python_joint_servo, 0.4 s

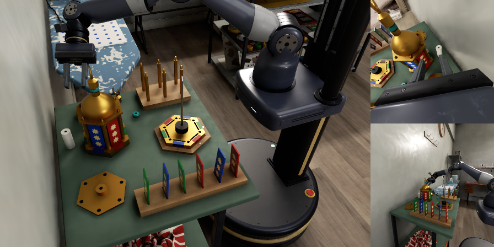R joints 21 68 35 56 86 73, 719 -54 147, 24 80 -55, 97 -26 5, 37. Torso joints 480. Base. Camera 671 752 683, -25 -68 -68, -94 34 0
arm.servo_j([0.366, 1.189, 0.613, 0.983, 1.504, 1.280])
arm.gripper.move(0.037)
torso.move(0.480)
base.move(0.000, 0.000, 0.000)

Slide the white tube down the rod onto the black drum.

arm.servo_j([0.292, 1.361, 0.415, 1.004, 1.463, 1.392])
